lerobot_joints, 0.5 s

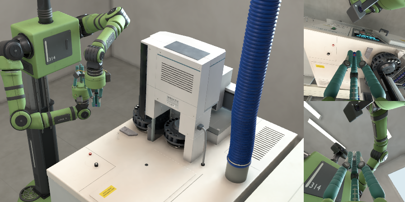R joints 20 18 -66 100 26 88 -143, 310 -30 263, 0 0 100, 98 21 0, 10. L joints 115 -3 -110 75 121 -77 110, 465 -79 169, 0 0 -100, -64 77 -1, 11. Torso joints 866. Camera 1555 -1031 1096, -54 65 -53, 76 65 4
{"right_j1.pos": 20.4, "right_j2.pos": 17.6, "right_j3.pos": -66.1, "right_j4.pos": 99.9, "right_j5.pos": 25.6, "right_j6.pos": 87.8, "right_j7.pos": -143.4, "right_grip.pos": 10, "left_j1.pos": 115.5, "left_j2.pos": -2.9, "left_j3.pos": -110.5, "left_j4.pos": 74.9, "left_j5.pos": 120.8, "left_j6.pos": -77.4, "left_j7.pos": 109.8, "left_grip.pos": 10, "t1.pos": 865.6}

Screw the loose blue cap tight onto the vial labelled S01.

{"right_j1.pos": 20.3, "right_j2.pos": 17.5, "right_j3.pos": -66.1, "right_j4.pos": 99.8, "right_j5.pos": 25.6, "right_j6.pos": 87.9, "right_j7.pos": -143.4, "right_grip.pos": 0, "left_j1.pos": 131.3, "left_j2.pos": 4.6, "left_j3.pos": -102.8, "left_j4.pos": 86.8, "left_j5.pos": 132.1, "left_j6.pos": -85.4, "left_j7.pos": 127.9, "left_grip.pos": 0, "t1.pos": 866.2}
